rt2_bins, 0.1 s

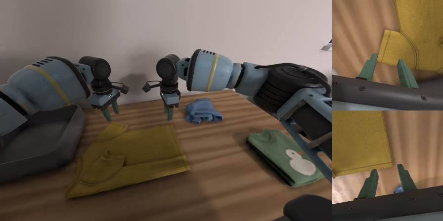R 610 -136 840, 0 0 -100, 100 -1 0, 42. L 676 106 837, 1 2 -100, -85 52 0, 43. Base. Head -16 38. Camera 245 -23 1165, 75 -21 -62, -27 -96 0

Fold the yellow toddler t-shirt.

0 128 128 128 128 128 128 159 128 128 128 128 128 128 155 127 128 128 128 128
